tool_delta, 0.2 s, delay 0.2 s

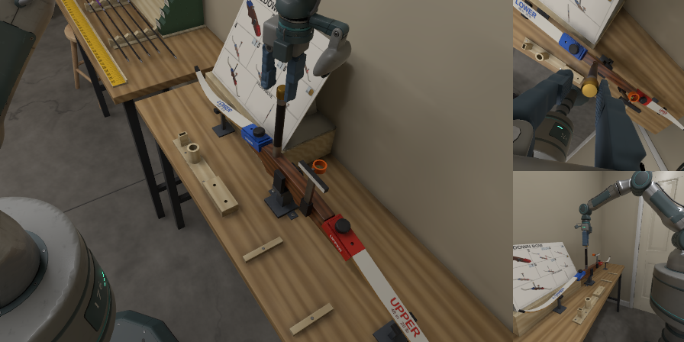R 80 493 648, 0 100 0, 78 0 -62, 41. Base. Camera 843, 2 76 66, 100 -3 0

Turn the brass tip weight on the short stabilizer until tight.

R515496500500500394500 B500500500
